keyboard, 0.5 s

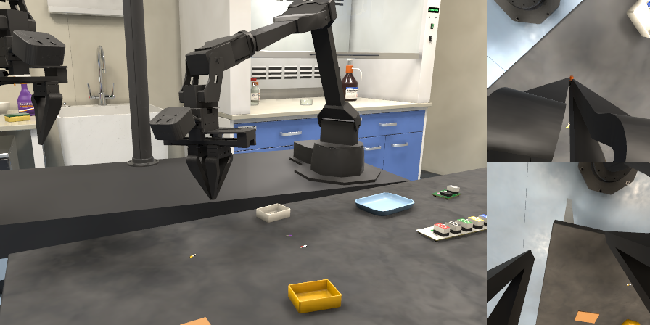R -319 103 549, 1 100 -3, 58 2 81, 66. L -51 200 605, 4 100 -5, 89 -6 -45, 2. Camera 259, 0 24 97, 100 0 0

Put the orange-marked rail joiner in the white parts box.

L> d91 f1 w42 i1 e5 x2
